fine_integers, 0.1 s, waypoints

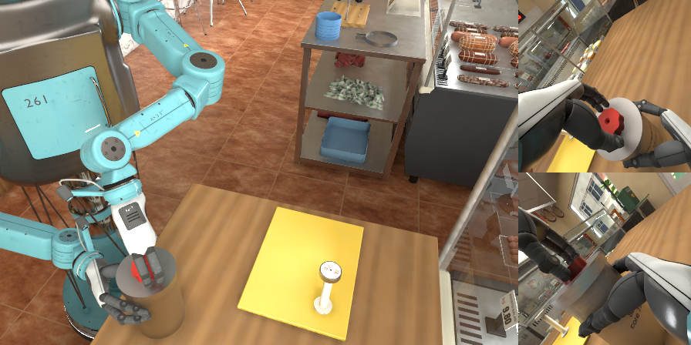R 558 -16 115, 58 81 -3, 81 -58 0, 96, tips 15 -11 123, 21 105 124, 4 103 126. L 562 -12 190, -1 0 -100, -100 1 1, 60, tips 16 -9 125, 24 -83 126, 6 -84 125. Base. Camera 1025 -96 799, -60 45 -67, 60 80 1
55754,-1559,11503,-16813,-8670,-16289,9600,1501,-1094,12323,2131,10486,12434,418,10268,12561,56203,-1196,18981,22060,-22268,-2,5954,1559,-918,12481,2400,-8343,12558,584,-8401,12543,0,0,0

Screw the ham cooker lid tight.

55775,-1536,11574,-16898,-8644,-16267,8524,1661,2283,12710,2064,8627,12845,451,8553,12610,56203,-1196,18781,28120,-14020,-56,6010,1555,-855,12479,2454,-8329,12556,567,-8421,12543,24,9,-5
